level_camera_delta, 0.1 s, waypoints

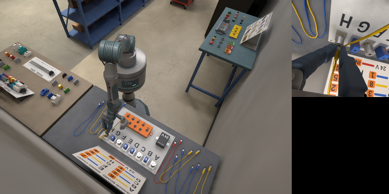R -219 1168 459, -25 87 -42, 85 -1 -52, 12. Base. Camera 1254, 4 84 55, 100 -5 0

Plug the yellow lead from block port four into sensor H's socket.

R500509500500500500488 B500499500
